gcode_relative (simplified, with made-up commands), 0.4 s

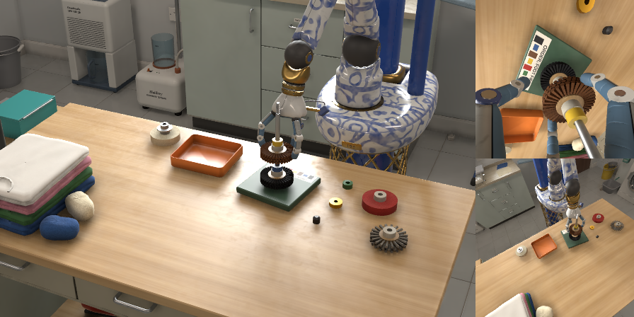R 449 -90 126, 23 -6 -97, 95 -20 24, 93, tips 0 -52 147, 51 23 146, -50 24 147. Base. Camera 2023 522 1105, -77 -37 -52, -42 91 -2

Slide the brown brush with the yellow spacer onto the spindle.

G91 G1 X0.0 Y0.6 Z-21.8 A0.0 B0.0 C0.0 S105.4
M100 (thumb) 0.0 -8.4 0.0
M100 (index) 16.8 8.7 0.1
M100 (middle) -16.5 9.1 0.1
